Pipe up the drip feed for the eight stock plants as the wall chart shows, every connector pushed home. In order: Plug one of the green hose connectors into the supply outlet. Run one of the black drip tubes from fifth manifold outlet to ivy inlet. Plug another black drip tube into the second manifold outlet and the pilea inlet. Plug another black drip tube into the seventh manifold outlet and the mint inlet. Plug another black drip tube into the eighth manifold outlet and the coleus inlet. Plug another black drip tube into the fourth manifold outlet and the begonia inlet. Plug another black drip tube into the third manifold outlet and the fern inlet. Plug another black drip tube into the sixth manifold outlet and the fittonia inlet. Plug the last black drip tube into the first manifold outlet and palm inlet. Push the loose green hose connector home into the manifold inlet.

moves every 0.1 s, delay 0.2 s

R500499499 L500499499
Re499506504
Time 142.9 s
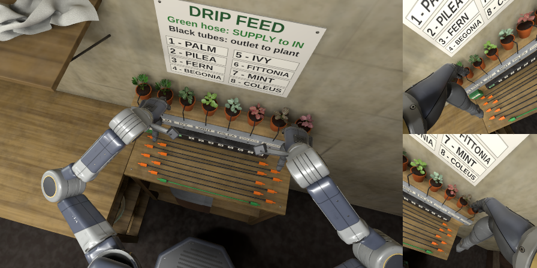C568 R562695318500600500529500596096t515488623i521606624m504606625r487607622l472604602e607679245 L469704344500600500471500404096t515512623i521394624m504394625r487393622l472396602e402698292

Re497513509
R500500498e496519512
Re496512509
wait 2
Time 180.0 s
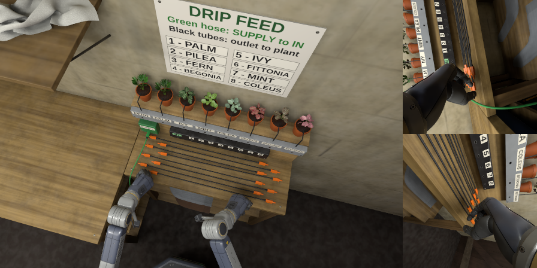C568 R545788286555583488525498597007t515531624i515562625m506543575r490540566l479539560e541783206 L437793322463564567413500452006t515468625i516438625m506456575r490459566l479461559e411791211

R528504503499500493500 L510499501501481500500
R528504502499500493500e509499495 L510498501501481500500
R528504503499500493500 L510498501501481500500
R527503503499500493500 L510499501501481500500
R525504503498500493500 L510499501502481500500
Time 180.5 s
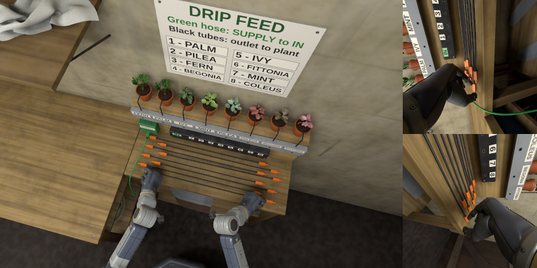C568 R562791289565574485525498597011t515528624i515564626m506543575r490540566l479539560e544783204 L443793323441563551435501424011t515472624i515435625m506456575r490459566l479461559e413789220

R523504503498500493500 L509499502502481500500
R517503503499500493500 L507500503501482500500
R510502502499499493500 L504501504501483500500e514486528
R504501501 L502500502500489500500
R500500500
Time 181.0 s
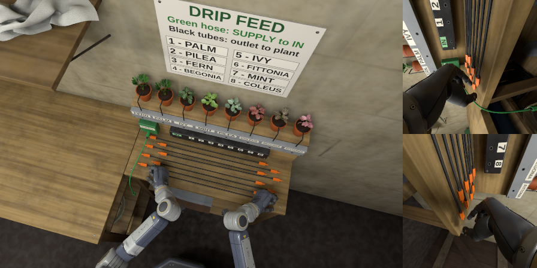C568 R576793291575563482525497597011t515528624i515564626m506543575r490540566l479539560e547782202 L447793323426562526469504405011t515472624i515435625m506456575r490459566l479461559e420782239

L499499499500500500500
L499499499
hold
hold
L499500500
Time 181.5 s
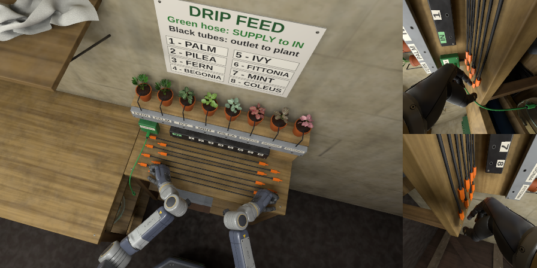C568 R576793292577562483524497597011t515528624i515564626m506543575r490540566l479539560e547783202 L448793324424561522475504403011t515472624i515435625m506456575r490459566l479461559e421781241

L499501500
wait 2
L499499499
hold
R497500501t500501500i500500499 L503500499t500499500i500501500
R491502504499501500500 L508502499499501500500
R488504506498501500500 L510504500498501501500
R490505505498500500500i500500501 L509505500498501501500
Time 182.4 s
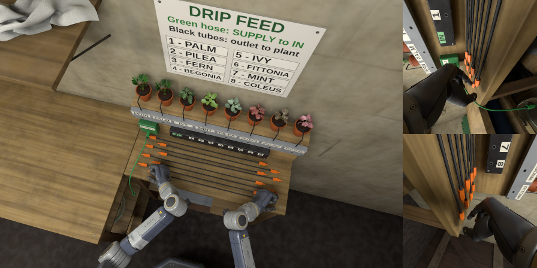C568 R576793292577562483524497597011t515528624i515564625m506543575r490540566l479539560e547782202 L448793324424561522475504403011t515472624i515435625m506456575r490459566l479461559e421781241

R493506503 L507505500
R495506502 L504506499499500500500
R496505498500500500500 L502505496
R497502491499501500500 L498502492500499500500
R496500486502502499500 L497500488503498500500
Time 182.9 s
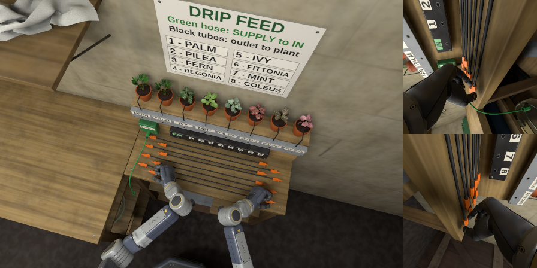C568 R571797294577561481525500597010t515529624i515564626m506543574r490540566l479539560e546781206 L452796324424561521474500403010t515471624i515436626m506456575r490459566l479461559e424780243

R495500485505503497500 L496500486506498500500
R496500486509503495500 L496500488510499500500
R498501489513501493500 L497501491515499499500
R498502492516500493500 L499502492517499498500
R497502494517501493500 L499501494518499497500
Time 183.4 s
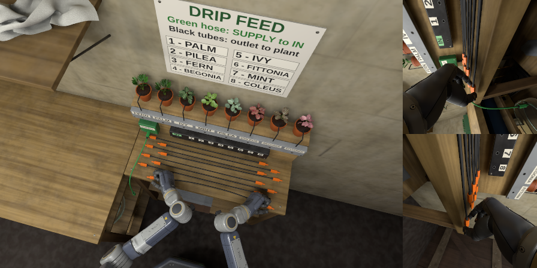C568 R569797288578559482528492596010t515529624i515564626m506543574r490540566l479539560e543785199 L451797319423559524477509403010t515471624i515436626m506456575r490459566l479461559e422784237

R498502496517501492500 L499501496518500497500
R499502497516501492500 L499503497518500498500
R499501498513500494500 L499502497514499498500
L500501498507500499500
R499500499
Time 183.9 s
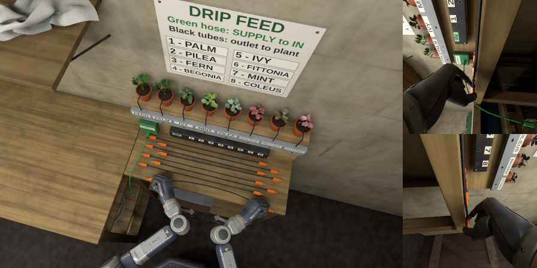C568 R569798286586551499526459587010t515529624i515564626m506543574r490540566l479539560e537789188 L451798317425551542479542412010t515471624i515436626m506456575r490459566l479461559e419788227

hold
Rt500505500i500493500 Lt500495500i500505500
hold
Rt500505500i500498499 Lt500495500i500504500
Rt500504500 Lt500495500i500499500
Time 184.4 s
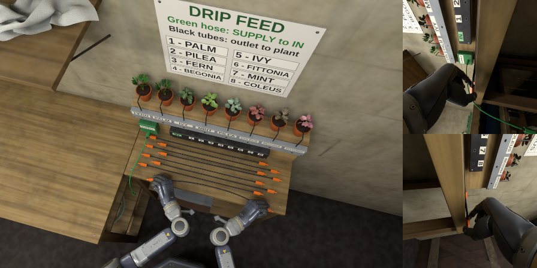C568 R569799286587549502525454585008t515530624i515563626m506543574r490540566l479539560e536790186 L451798317426549545479547414009t515470625i515436626m506456575r490459566l479461559e418788226

Rt500502499i501494498 Lt500495500
Rt500507498i502487497m500500498r500500498l500500498 Lt500498499i501505499m500500499
Rt501512496i503481495m500500497r500500497 Lt501494497i502513496m500500498r500500498l500500499
Rt501515495i503482494m500500497r500500497l501500497 Lt502488495i503518494m500500497r500500497l500500497
Rt502516494m500500497r500500497 Lt502485495i503517494m500500497
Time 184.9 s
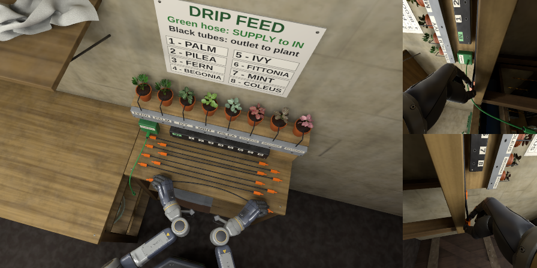C568 R569798286587549501525454585002t515534624i516558625m506543574r490540566l479540560e536790186 L451798317426549545479547414002t515464625i516438626m506456575r490459566l479461559e418788226

Rm500500497r500500497l501501498 Lt501490497i501511497m500500497r500500497l501500497
R500498498m500500497r500500497l500500498 L499498498t500494498i500506498m500500497r500500497
R499495497t502515495m500500497r500500497l500500498 L499495497t501494498m500500497l500500498
R499491495 L498491495i501507498m500500497r500500497l500500498
R499490492i503484494m500500497r500501497l500501498 L497490493m500500497l500500498
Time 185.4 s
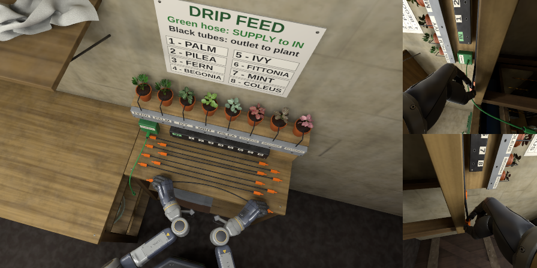C568 R569798286587549501525454585001t515534624i516557626m506544569r490540561l479540556e536790186 L451798317426549545479547414001t515465624i516441626m506456570r491460562l479460555e418788226

R498489490 L497489490500499500500
R497488489m500500497r500501498l500501498 L497488488m500500497r499499498l500499499
R497490490 L497490490
Rm500501498r500501498l500501498
hold
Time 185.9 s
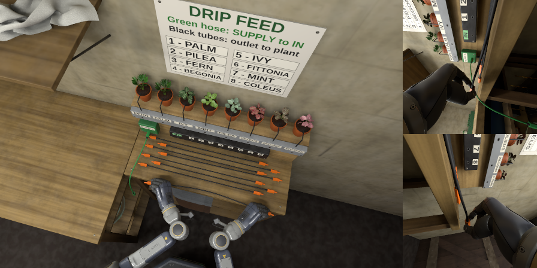C568 R568793282587550502525454585001t515534624i517557626m506544565r490541558l478541553e533791182 L450792312426550545480547414002t515465624i516441626m506456565r490459558l479460553e417789222

hold
Rt503516495m500500499r499502499
L500499499
R496494495498495500500t503517494i502483493 L500491494498505501500t501492498r500499499l500499499
R490487490495488501500 L500480488495512502500
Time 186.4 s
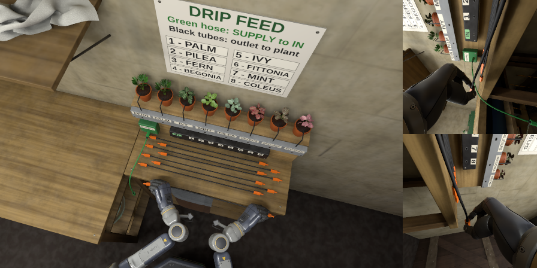C568 R567792281587549501525454585002t515534624i517557626m506545563r490542556l478542551e533791182 L449792312425549545480547414002t515465624i516441626m507456565r490459558l479459553e417789222

R487482487493484502500 L500474484494516502500r500499499
R488480486493483501500 L500472483493517502500t502490497i502509497m500499499r500499499
R489480487493483501500 L500473484493516503500t502488496i502511496
R489481488493483501500 L500473485494516503500t502487496i502513496m500499499r500499499
R489481490493483501500 L500473487494516503500t502485495i502514495m500500499
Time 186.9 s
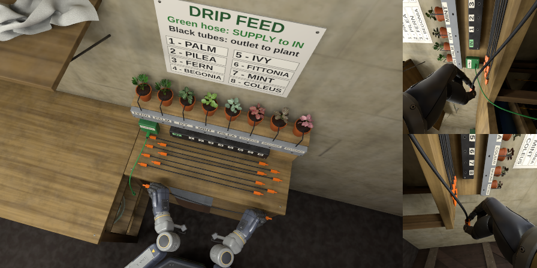C568 R563785277584552515506463593002t515534624i516556626m506545563r490543555l478542551e520791170 L450782306435552555460538417002t515465624i516441626m507456564r490458557l478458552e416791209

R488481491493483500500 L501472488494516503500t502483494i502516494l500500499
R485481496494483499500 L503472491495517503500
R483481502494483499500 L505472495495517504500
R481481506494482498500 L507473498496517505500e491496537
R481481507494482497500 L508473501497518505500
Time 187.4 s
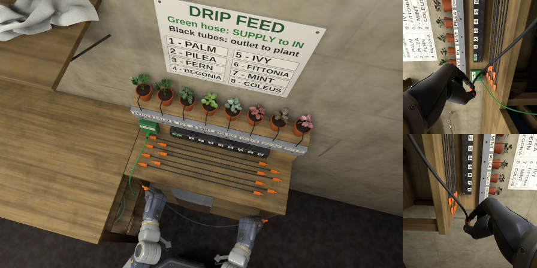C568 R556775273576556534476475594002t515534624i516556626m506545563r490543555l478542551e513790165 L452767300451556567434526430001t515464624i516442625m507455563r490457556l478458551e416792205

R481480508495482497500 L508473501497518505500
R480480508495482498500 L509472500496517505500
R482482508494483498500e542496530 L509473501496517505500
R484483510495483497500e543492531 L509475503497518505500
R487487512496483498500 L508480506498518504500
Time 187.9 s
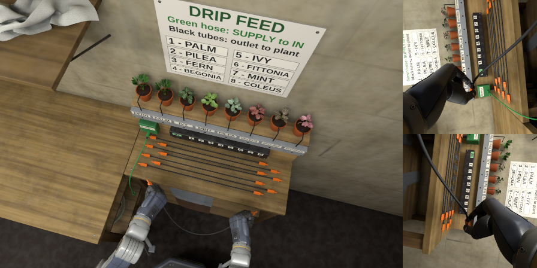C568 R544764278564557552445486582002t515534624i516556626m506545563r490543555l478542551e528791177 L457752300470557576412514454001t515464624i516442625m507455563r490457556l478458551e410786229

R490491515497483498500 L507486509499518503500
R493494517498483498500 L506492513500518502500
R495496518499483498500t504518494i503484494 L506495516500519502500
R497497519500483499500 L507497517500519502500
R498498520500483499500 L507497518501518501500
